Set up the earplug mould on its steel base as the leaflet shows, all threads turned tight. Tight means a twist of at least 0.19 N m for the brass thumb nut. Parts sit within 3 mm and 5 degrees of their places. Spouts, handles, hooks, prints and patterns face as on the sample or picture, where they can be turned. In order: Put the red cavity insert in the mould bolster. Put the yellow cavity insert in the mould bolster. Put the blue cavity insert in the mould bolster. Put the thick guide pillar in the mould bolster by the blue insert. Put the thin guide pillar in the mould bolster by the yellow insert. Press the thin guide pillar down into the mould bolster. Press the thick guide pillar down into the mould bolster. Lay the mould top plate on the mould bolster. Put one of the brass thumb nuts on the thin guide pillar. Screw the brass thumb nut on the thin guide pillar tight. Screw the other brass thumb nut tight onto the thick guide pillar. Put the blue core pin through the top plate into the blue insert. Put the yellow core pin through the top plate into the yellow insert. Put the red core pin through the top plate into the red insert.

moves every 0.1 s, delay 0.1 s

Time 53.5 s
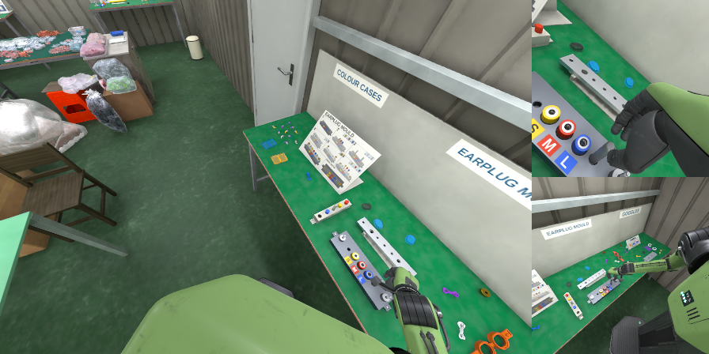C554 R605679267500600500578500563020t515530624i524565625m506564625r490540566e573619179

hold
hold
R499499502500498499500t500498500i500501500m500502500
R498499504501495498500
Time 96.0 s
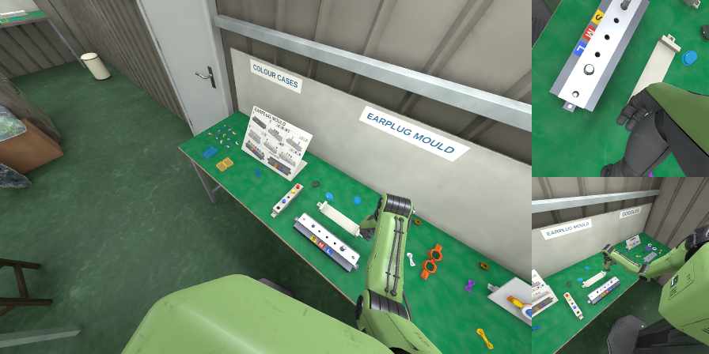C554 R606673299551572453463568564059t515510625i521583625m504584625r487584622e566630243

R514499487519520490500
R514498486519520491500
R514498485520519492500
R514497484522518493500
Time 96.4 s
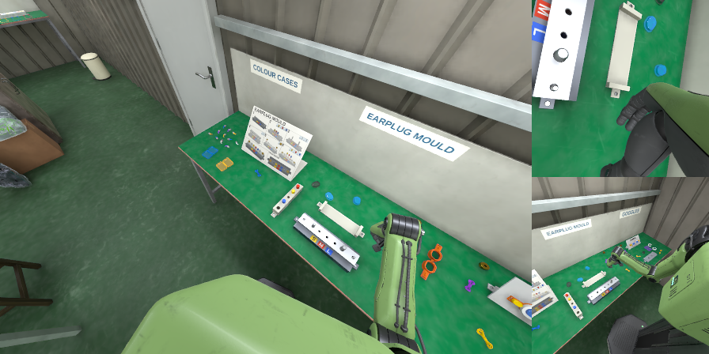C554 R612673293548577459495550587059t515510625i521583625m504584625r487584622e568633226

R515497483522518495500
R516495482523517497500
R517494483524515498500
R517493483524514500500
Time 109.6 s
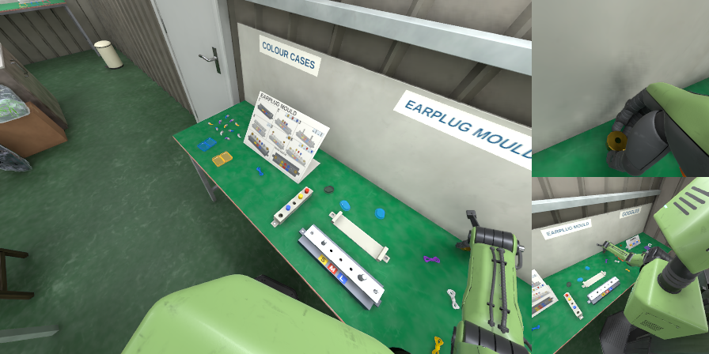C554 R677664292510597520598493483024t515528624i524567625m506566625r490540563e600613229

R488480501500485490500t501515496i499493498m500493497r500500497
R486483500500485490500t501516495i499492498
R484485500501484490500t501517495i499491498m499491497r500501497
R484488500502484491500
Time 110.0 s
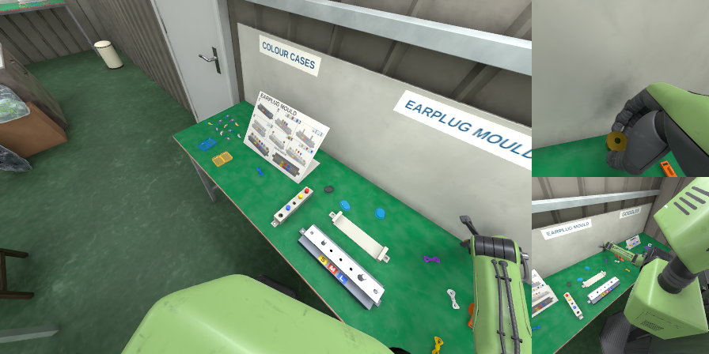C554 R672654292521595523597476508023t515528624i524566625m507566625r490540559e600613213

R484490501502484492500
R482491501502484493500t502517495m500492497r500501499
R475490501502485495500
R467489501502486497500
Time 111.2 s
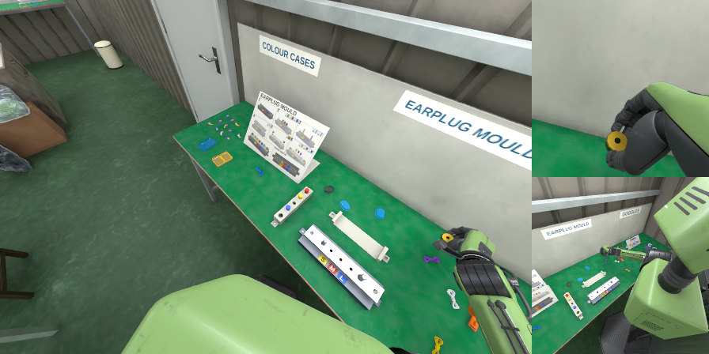C554 R646645294521590537582463544023t516528624i524566626m506565625r490542556e601606192

hold
hold
R499501500
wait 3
B498500503
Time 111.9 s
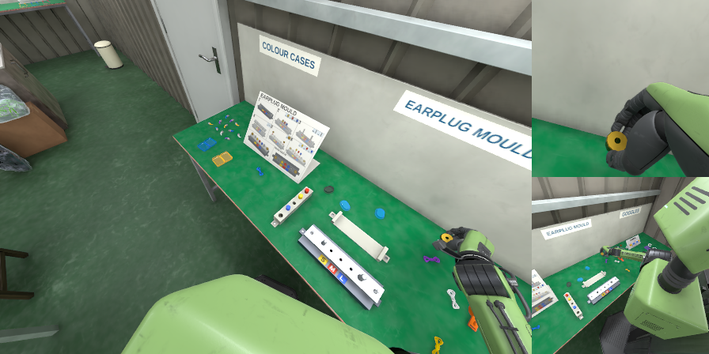C554 R646645294521590537582463544023t516528624i524566626m506565625r490542556e600606192

B494500512
B487500525
B480499537
R498498500 B474499548
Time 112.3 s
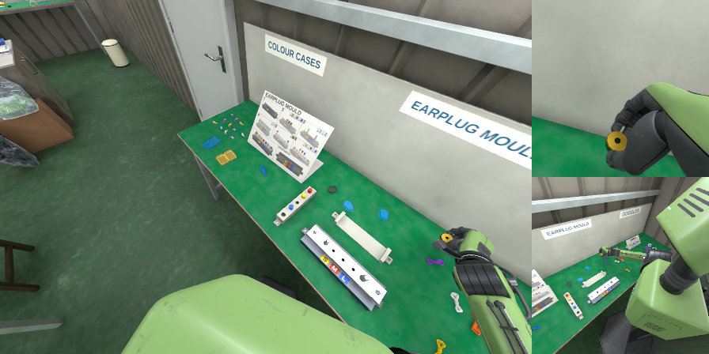C554 R646646293520591537582463544023t516528624i524566626m506565625r490542556e600606191

B469498557
B465498565
B461498571
R499500500 B460497574
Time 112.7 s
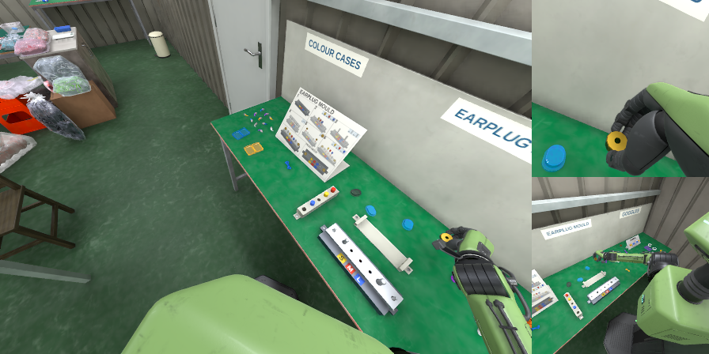C554 R646645294521590537582463544023t516528624i524566626m506565625r490542556e600607192

B459497577
B460497575
Ri498490497m500493498r500501499 B462497570
B465498566
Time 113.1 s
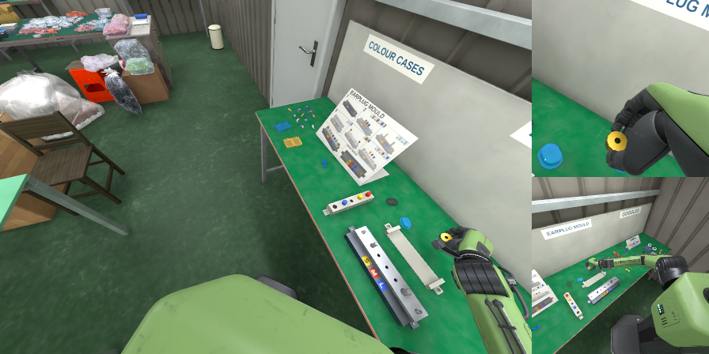C554 R646645294521591537582463544023t516528624i524566626m506565625r490542556e600607192

B469498557
B474498548
R501500500 B480499537
B487499524
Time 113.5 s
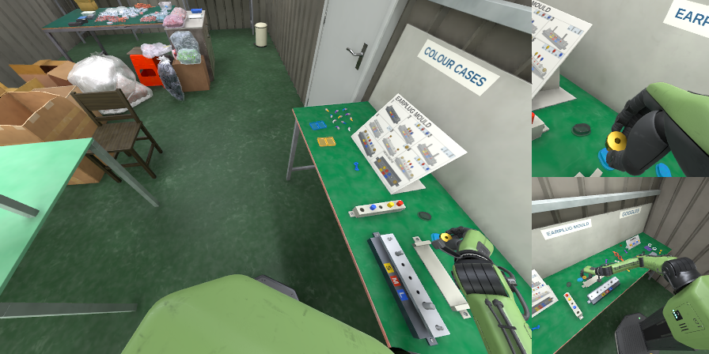C554 R646645294521590537582463544023t516528624i524566625m506565625r490543555e600607192

R501500499 B494499512
hold
R500500500
hold
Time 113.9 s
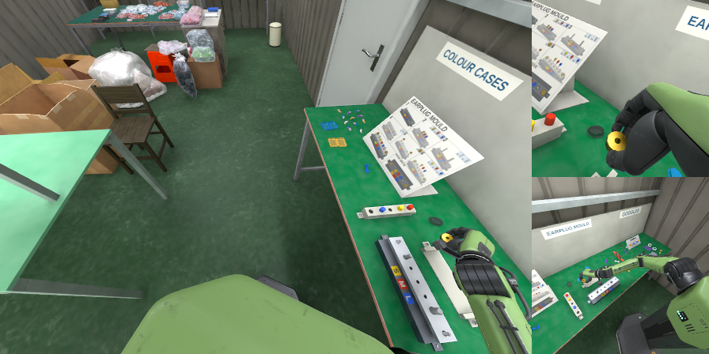C554 R646645294521590537582463544023t516528624i524566625m506565625r490543555e601606192

hold
hold
hold
R495499500500499500500 B500500500
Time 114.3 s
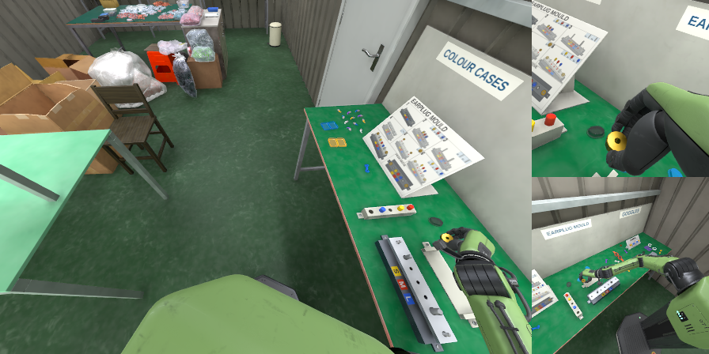C554 R646645294521590537582463544023t516528624i524566625m506565625r490543555e601606192

R488498501500498500500
R478497501499498501500
R470497502498500503500
R471497503497506505500
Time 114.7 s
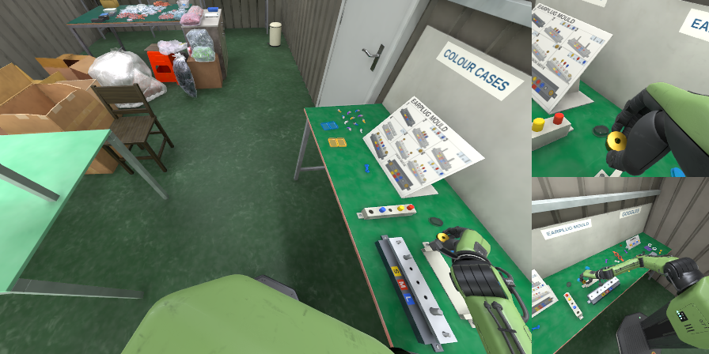C554 R641645294519591537581464546023t516528624i524566625m506565625r490543555e600607191

R475498503496511508500
R476499503495512509500
R475499503495512511500
R473500503495511512500
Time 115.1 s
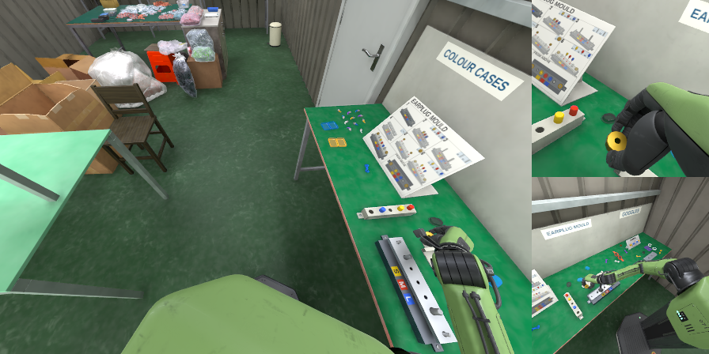C554 R629644294514594530590475537023t516528624i524566625m506565625r490543555e592616197

R473502503495510512500
R475505502496509512500
R479508502497507511500
R487510501
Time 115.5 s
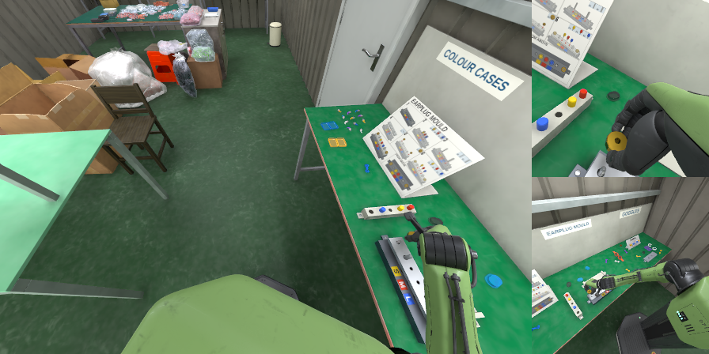C554 R618645295501597522597494523023t516528624i524566625m506565625r490543555e583625209

R494511500500500503500
R498507500500499501500
hold
hold
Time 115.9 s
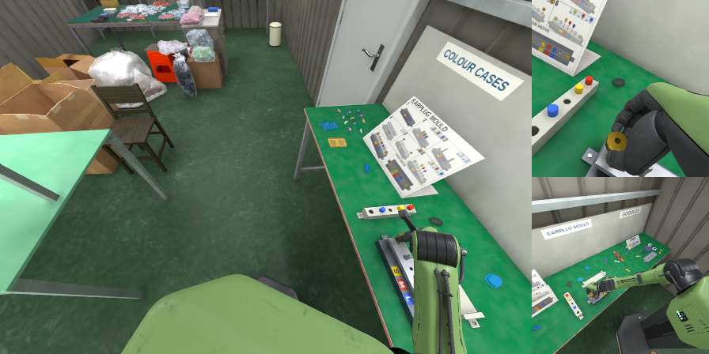C554 R614649295495598521598500521023t516528624i524566625m506565625r490543555e580627211

hold
hold
hold
R500499500
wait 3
R500500499501500500500
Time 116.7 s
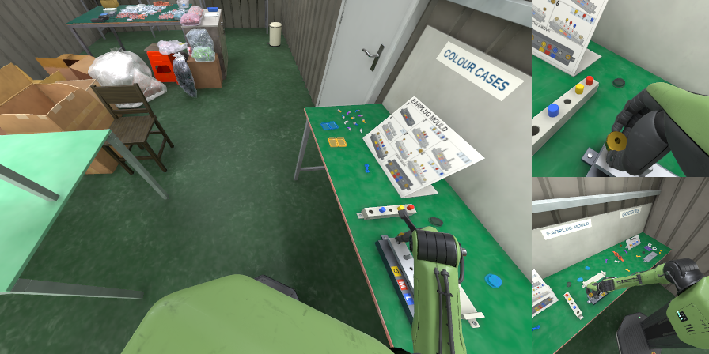C554 R614649295495598521598500521023t516528624i524566625m506565625r490543555e580627211

R501502497503500499500
R502503496504500499500
R502503496503500499500
R500503497503499499500
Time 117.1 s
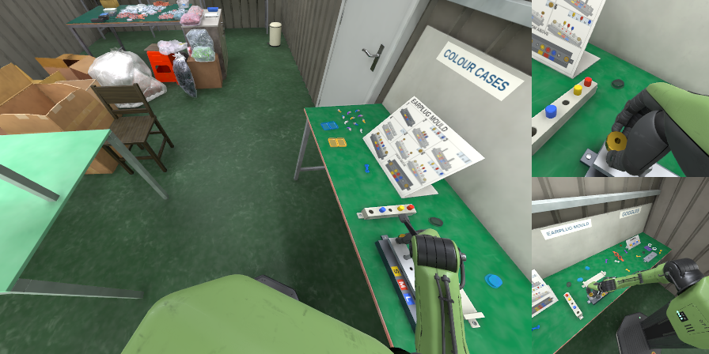C554 R615650294497597525598498521023t516528624i524566625m506565625r490543555e580627207

R500504499
R500505499
R500505500500499500500
R500505500
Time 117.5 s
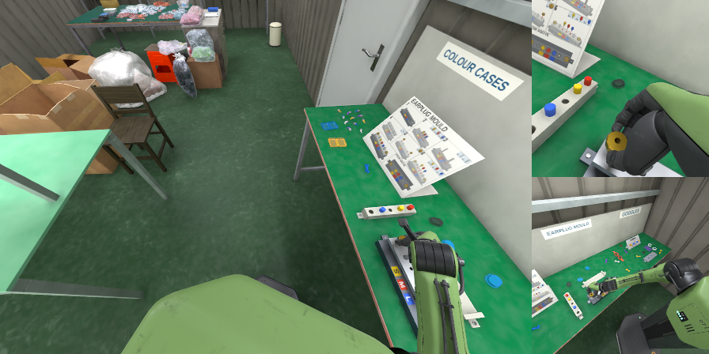C554 R615652294497596527597497522023t516528624i524566625m506565625r490543555e580626204

R500505500500499500500
R500505500500499500500t502516496
R500505500500499500500
R500504500500499500500
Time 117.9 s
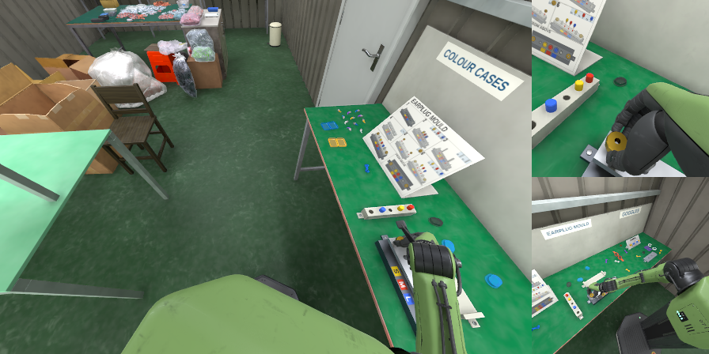C554 R615654294497596527597497524023t516528624i524566625m506565625r490543555e580626203

hold
hold
R500500501
hold
hold
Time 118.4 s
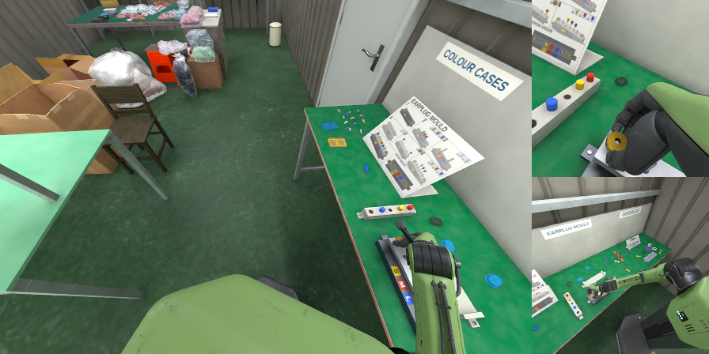C554 R615654294497596527597497524023t516528624i524566625m506565625r490543555e579626203

hold
Rt501515496i499492498m500494498
Rt500506499i500497499m500497499
Rt500499500i500501500m500501500
Rt500498500i500502500m500502500
Rt500497500i500503500m500503500
Rt500496500i500504500m500504500
Rt500496500m500505500r500498504
Rr500499505
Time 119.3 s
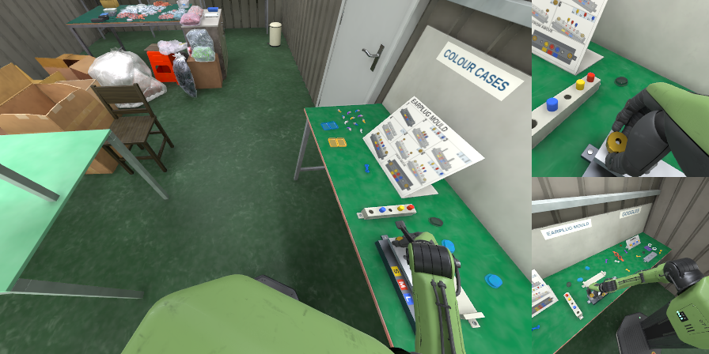C554 R615654294497596527597497524030t515524625i524570625m506568625r490543555e579626203

Ri500501500r500499505
Rr500499506
Rr500499505
R500501500499499500500r500499504
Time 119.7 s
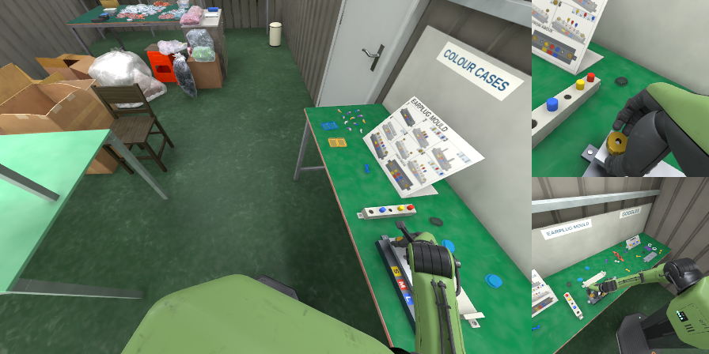C554 R615654294497596527597497524036t515521624i524572625m506572625r490541563e579626203

R500501500496498499500
R500500501493495499500r500500501
R499499503490493498500
R499499504488490498500
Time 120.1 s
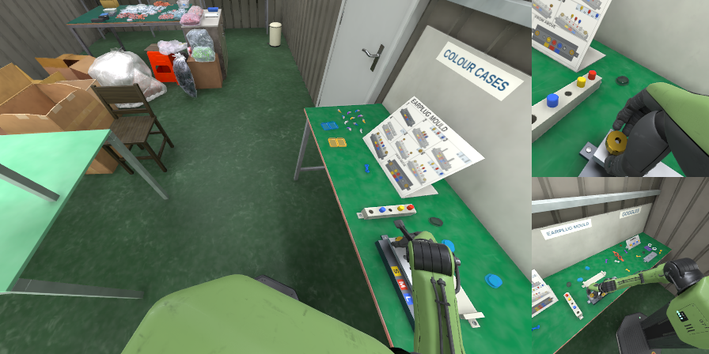C554 R615655294497598521596497528036t515521624i524572625m506572625r490540566e579627205

R499498503488489497500
R499499502490489497500
R500499502492490498500
R500499501495494498500
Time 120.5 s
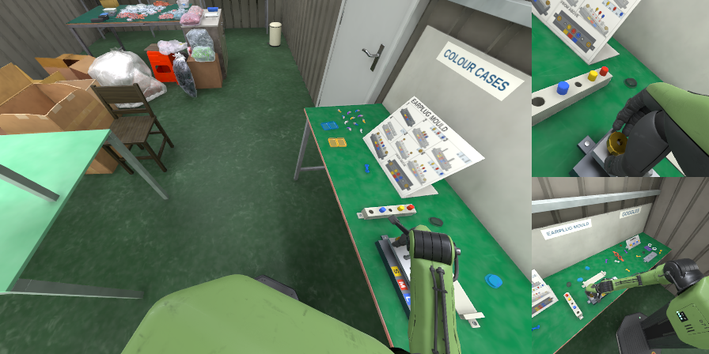C554 R615654294499600504590499543036t515521624i524572625m506572625r490540566e578628212

R501499501
R502500502500500500500
R502500504
R501500507500499500500
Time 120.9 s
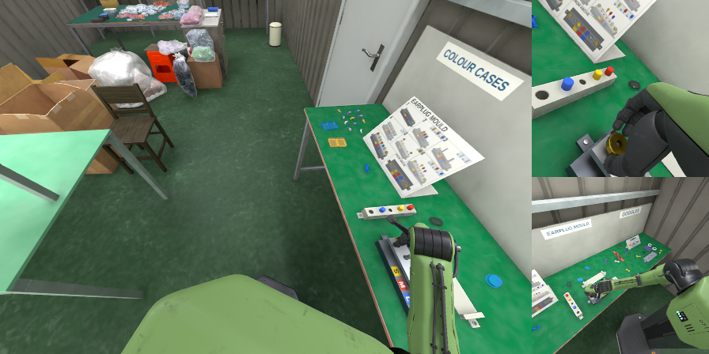C554 R615654295500600500588500547036t515521624i524572625m506572625r490540566e579628214

R501500510500498500500
R504500513500498500500t500501500
R507500514
R511500511t500504500
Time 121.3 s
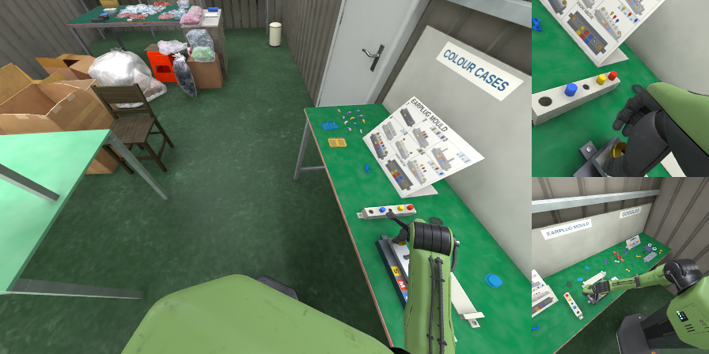C554 R616654299500600500587500549039t515518625i524572625m506572625r490540566e578629218

R515500507500503500500t500507499
R517500501500506500500t499508499
R517501494500507500500t497509499
R514501488500508499500t495506499
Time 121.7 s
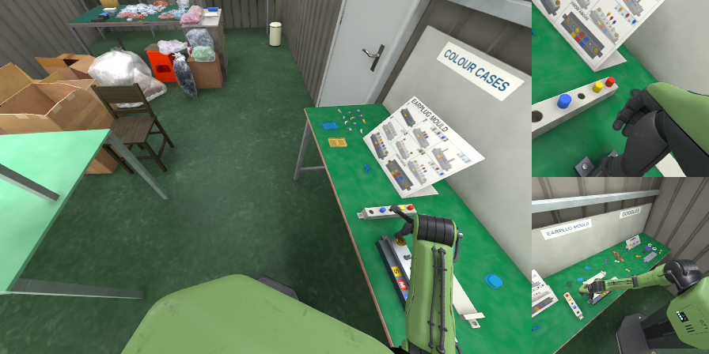C554 R621654302500600500589500546037t519520625i524572625m506572625r490540566e581628222

R509501483500508500500t494503499
R502501481500507500500t494499500
R496501482500504500500t494496500
R490500486t496493501
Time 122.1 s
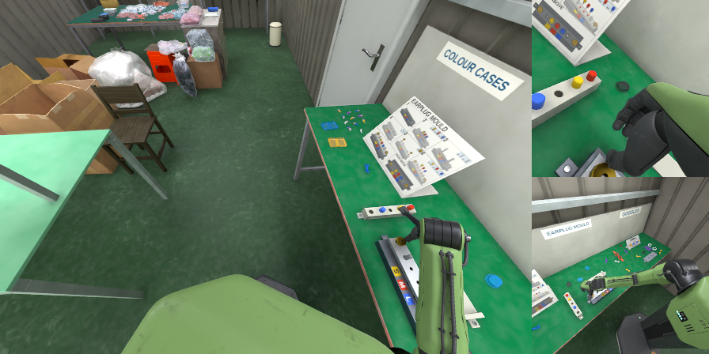C554 R625654297500600500593500536028t515529623i524572625m506572625r490540566e583626218

R486500491500497500500t498490501
R484500499500493500500t501489502
R483501505500491500500t503490502
R486500512500491500500t505491501
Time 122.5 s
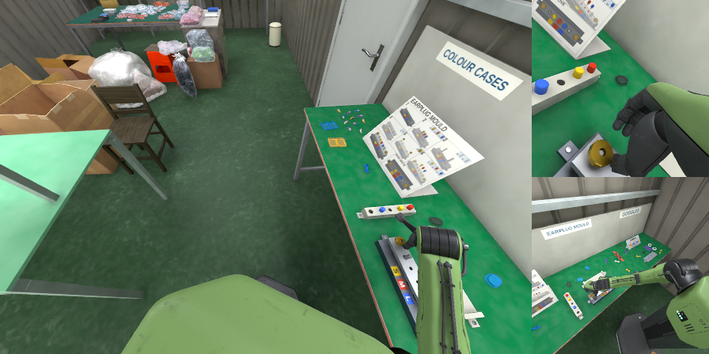C554 R619654294500600500591500541034t509523624i524572625m506572625r490540566e581627214

R491500516500492500500t507495501
R497500517500494500500t506499500
R503500516t505503500
R509500512500500500500t503505500
